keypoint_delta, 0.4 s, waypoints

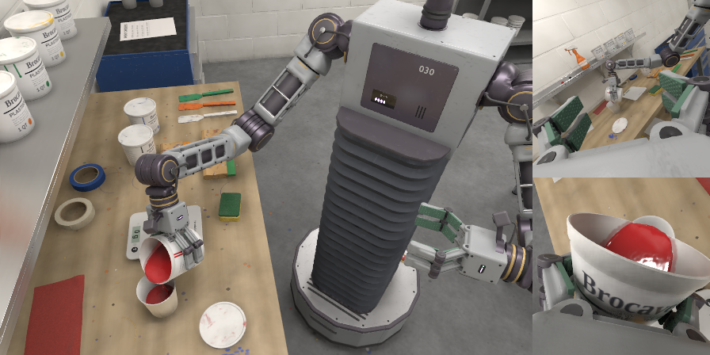R -221 793 492, 11 89 -43, -83 33 45, 104. L 272 569 408, -89 7 46, 46 22 86, 112. Camera 933, 0 72 69, 100 0 0

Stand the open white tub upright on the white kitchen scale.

R515508517473489476471476460 L500500501501500499501499499
